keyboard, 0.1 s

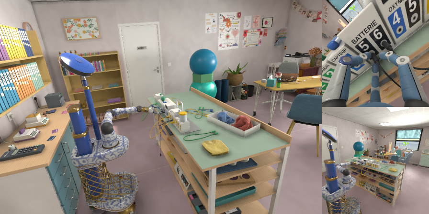R -60 761 1828, 97 24 9, -18 88 -44, 25, tips 0 -20 147, 17 10 147, -18 10 147. Base. Camera 1660, -3 36 93, 100 8 0

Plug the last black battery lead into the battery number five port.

> x9 thumb 0 2 0 middle 1 -1 0
